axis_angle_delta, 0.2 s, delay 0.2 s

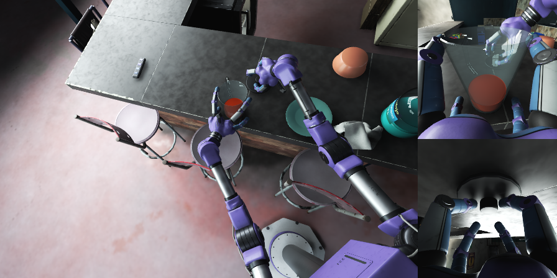R 916 -421 45, 58 1 -82, 57 71 41, 62, tips 0 -44 178, 46 1 179, 0 38 177, -39 0 177. L 851 -194 97, 44 -88 -16, -59 -41 70, 195, tips 0 112 178, 111 0 179, 0 -111 178, -113 0 178. Camera 415 100 1096, 35 -9 -93, -61 -78 -15

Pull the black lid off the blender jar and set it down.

right position: 0.0 0.0 0.2; gripper: 7.1; thumb: 0.0 -0.2 0.1; index: -0.1 0.0 0.0; middle: 0.0 0.6 0.2; ring: -0.6 0.0 0.2
left position: -0.2 0.3 0.0; thumb: 0.0 -0.2 0.1; index: -0.1 0.0 0.0; middle: 0.0 0.1 0.1; ring: 0.3 0.0 0.1
